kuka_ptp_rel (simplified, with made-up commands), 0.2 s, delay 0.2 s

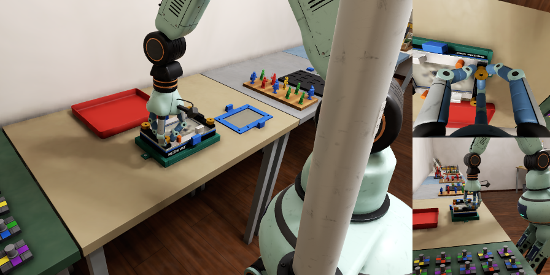R joints -13 23 122 -4 28 -54, 381 92 76, 0 0 -100, 35 94 0, 20, tips 0 -18 146, 16 9 146, -15 9 146. Torso joints 268. Base. Camera -133 478 509, 57 -61 -55, -69 -72 8

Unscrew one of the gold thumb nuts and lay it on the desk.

PTP_REL {A1 -0.04, A2 -0.13, A3 0.12, A4 0.01, A5 0.07, A6 -25.82}
GRIP(4.8)
